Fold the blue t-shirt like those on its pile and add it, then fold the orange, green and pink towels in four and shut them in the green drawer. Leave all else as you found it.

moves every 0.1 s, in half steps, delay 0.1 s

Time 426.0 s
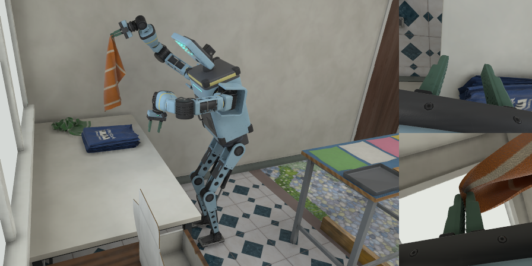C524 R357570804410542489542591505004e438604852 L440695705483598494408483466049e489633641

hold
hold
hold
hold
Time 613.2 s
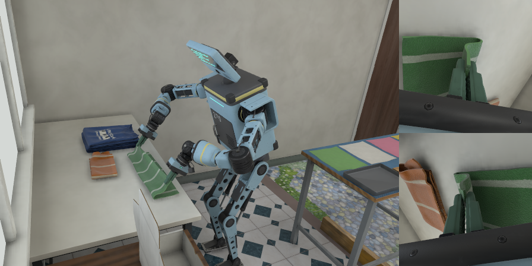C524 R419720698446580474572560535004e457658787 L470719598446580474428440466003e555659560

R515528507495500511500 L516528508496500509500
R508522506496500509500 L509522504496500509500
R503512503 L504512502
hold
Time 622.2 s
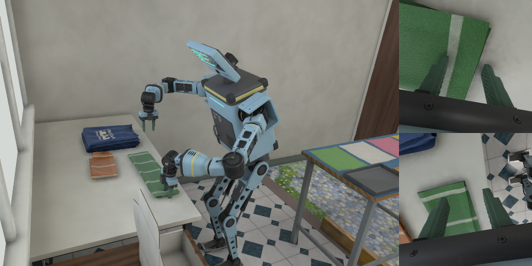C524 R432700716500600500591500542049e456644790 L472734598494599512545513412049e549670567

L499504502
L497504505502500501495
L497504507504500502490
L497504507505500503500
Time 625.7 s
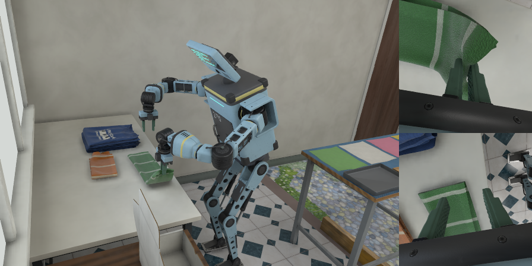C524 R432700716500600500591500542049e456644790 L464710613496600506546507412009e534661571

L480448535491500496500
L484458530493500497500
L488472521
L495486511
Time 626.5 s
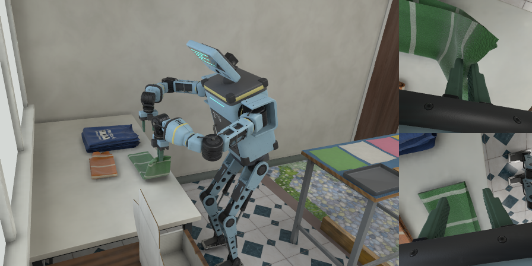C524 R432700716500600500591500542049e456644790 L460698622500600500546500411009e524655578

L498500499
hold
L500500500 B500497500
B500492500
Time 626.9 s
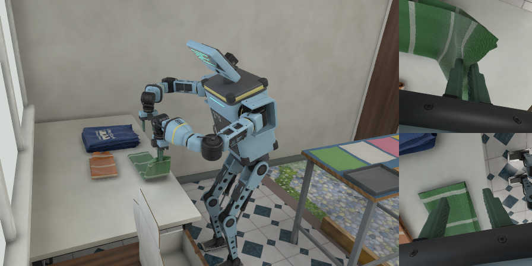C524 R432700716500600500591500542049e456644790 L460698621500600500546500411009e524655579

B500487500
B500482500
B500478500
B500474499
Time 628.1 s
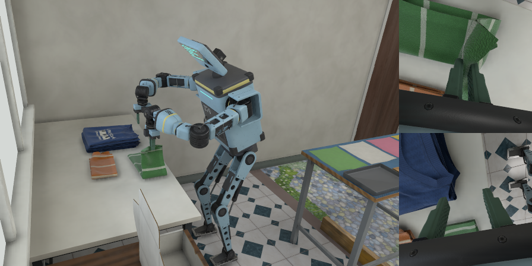C524 R417700748500600500591500542049e442644821 L445698654500600500546500411009e509655609

B501467500
B500469500
B500472500
B500476500
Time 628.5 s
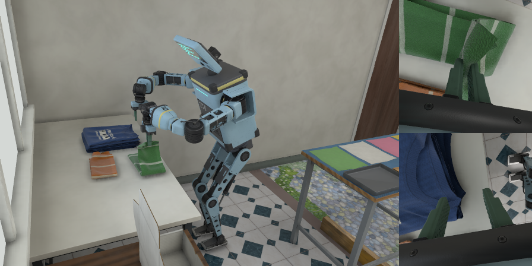C524 R411700761500600500591500542049e436644834 L438698667500600500546500411009e503655622

B500481499
B500486499
B500490500
hold
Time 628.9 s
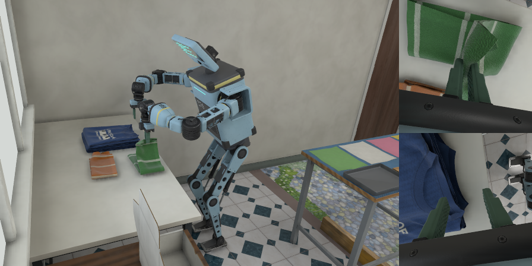C524 R408700768500600500591500542049e433644842 L435698674500600500546499411009e499655630

hold
hold
hold
hold
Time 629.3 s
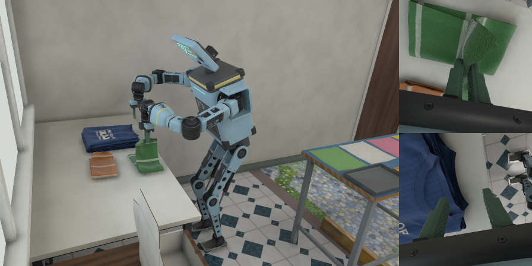C524 R408700769500600500591500542049e432644843 L435698674500600500546500411009e499655631

hold
hold
hold
hold
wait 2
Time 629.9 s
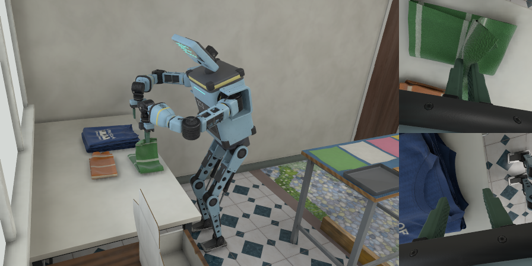C524 R408700769500600500591500542049e432644843 L435698674500600500546500411009e499655631

hold
L497508505496500498500
L494516513493500497500
L488526521489500495500
L485532524487500494500
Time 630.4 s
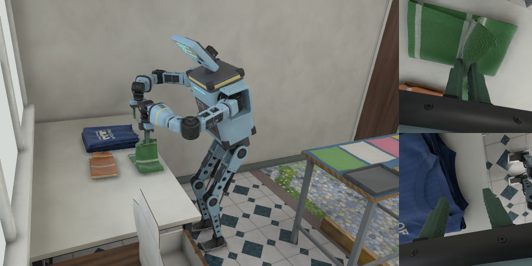C524 R408700769500600500591500542049e432644843 L434700675501600497546497411008e497655633

L486536526485500493500
L486538526485500493500
L485538528486500492500
L486538526486500492500
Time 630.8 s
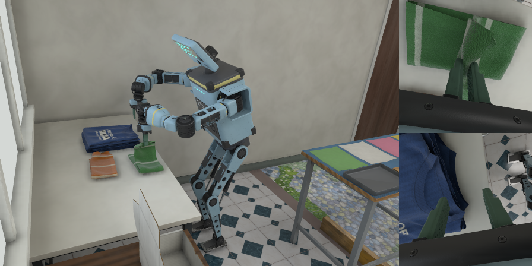C524 R408700769500600500591500542049e432644843 L431707681506599488545486412008e491657642

L486538526485500493500
L487538525484500492500
L487538525484500492500
L487538525485500493500
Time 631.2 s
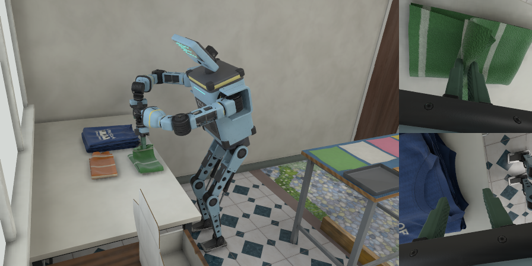C524 R408700769500600500591500542049e432644843 L428715686512597477544474414008e484659653

L487540525485500493500
L487538523487500494500
L491532520489502495500
L493522515493502497500
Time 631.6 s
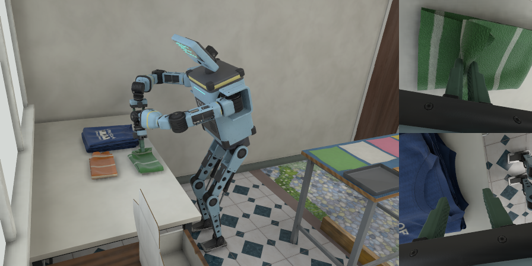C524 R408700769500600500591500542049e432644843 L425724691517593467543463418008e480662667

L497510507496500498500
hold
hold
L501500498500500500507
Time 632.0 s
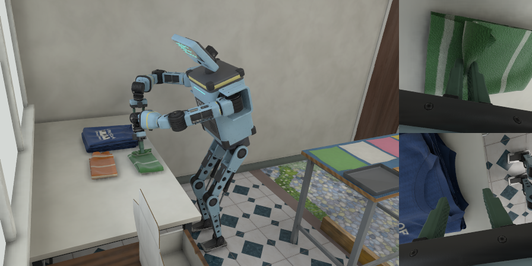C524 R408700769500600500591500542049e432644843 L424726693518592464542460419008e479663673

L501500498502500501510
L501498498504500502507
L501498498505500503510
L500498500507500503500
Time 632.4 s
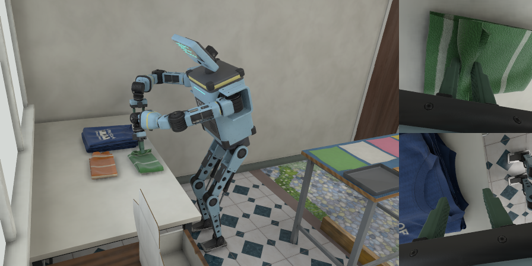C524 R408700769500600500591500542049e432644843 L424726693518592466542461418017e480663671

L500500500507500503517
L500500500507500503500
L498502504509500504506
L493504510516500509500e506500477
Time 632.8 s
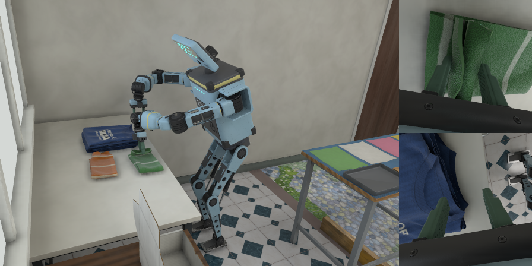C524 R408700769500600500591500542049e432644843 L424726693515594470543467416039e481663668

L491506520523500513504
L487504529526500514500
L482506538525500512500
L478504543520500509500
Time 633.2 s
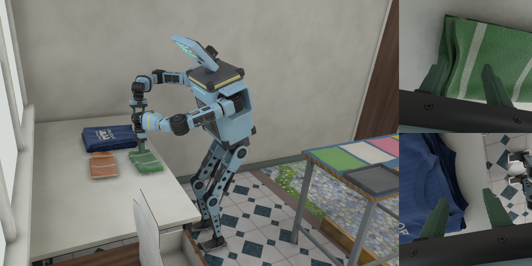C524 R408700769500600500591500542049e432644843 L423727697508599485545483412049e483664663

L478502547513500506497
L481498542510500507500
L484492535510500507500
L494476513
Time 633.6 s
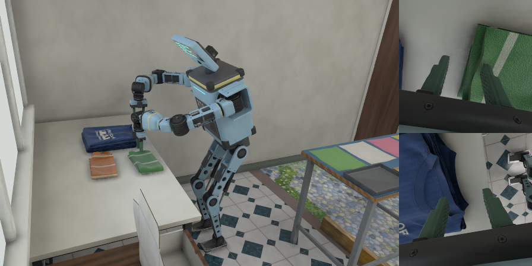C524 R408700769500600500591500542049e432644843 L418728707502600496546496411046e482666666

L504460495
L510454487e502478468
L514456484502500501503
L512456483
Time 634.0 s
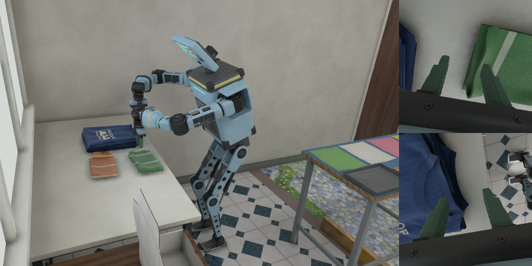C524 R408700769500600500591500542049e432644843 L418721707500600499546499411046e482663663

L513458482
L509466484
L508478488
L504490495
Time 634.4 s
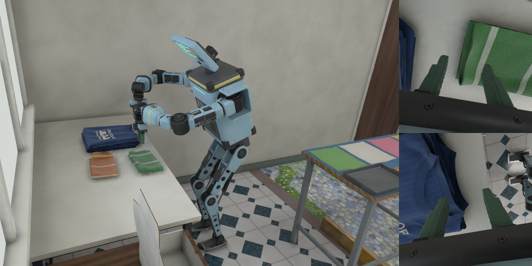C524 R408700769500600500591500542049e432644843 L421712704500600500546500411049e483660657

hold
hold
L500500500 B500500499
B502502491
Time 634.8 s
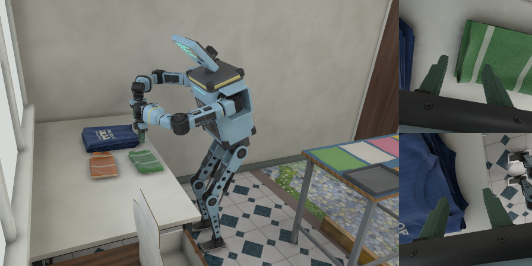C524 R408700769500600500591500542049e432644843 L422711703500600500546500411049e483660656

B504506477
B507510461
B510513448
B512515437
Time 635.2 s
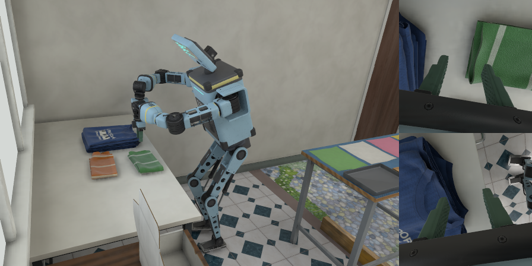C524 R409700776500600500594500534049e437644847 L417710710500600500538500408049e477660657

B513516431
B514516430
B513515433
B512514440
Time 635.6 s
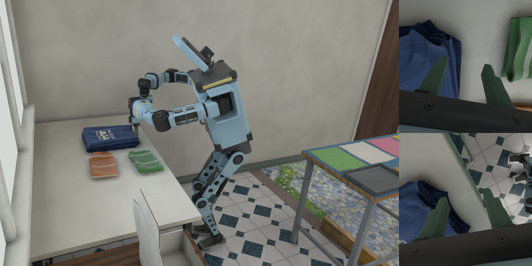C524 R414700794500600500599500515049e456644857 L409710727500600500519500402049e458660663

B509512451
B506508464
B503504480
hold
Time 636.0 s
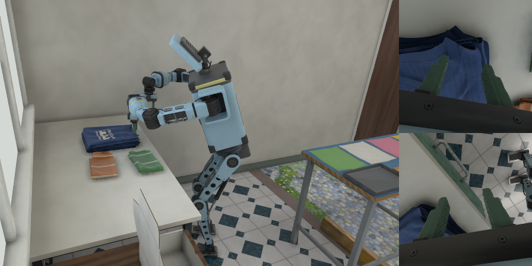C524 R420700805500600500600500501049e472644862 L406711739500600500505500400049e444660671

hold
hold
hold
hold
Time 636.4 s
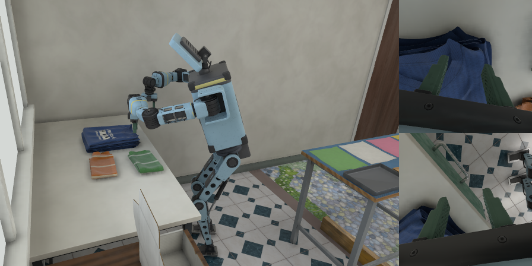C524 R420700805500600500600500501049e473644863 L406711740500600500505500400049e443660671

R506502508498496504500 L498494486
R514506516498492510497 L498488468
R522512526496488516500 L496480448
R526518530496484520500 L498474436
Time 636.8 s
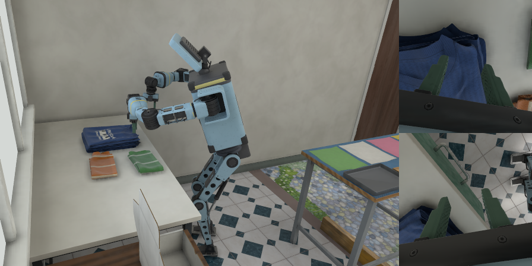C524 R422701808495600498600505505046e476644865 L406709735500600500505500400049e443660668

R526522532496484522500 L498472428
R524526528494484522497 L502474426
R520530524494482522500 L504478428
R516534522496482522500 L508478428e512486434
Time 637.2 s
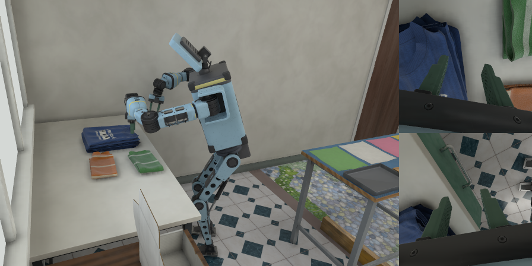C524 R427706814480598492596521516043e490644873 L406703720500600500505500400049e444658654

R512538516496482522500 L510480428
R508538512494482522496 L512480426
R504540508494484522500 L516484428498502500500
R498542504494486524500 L518486428498506500500
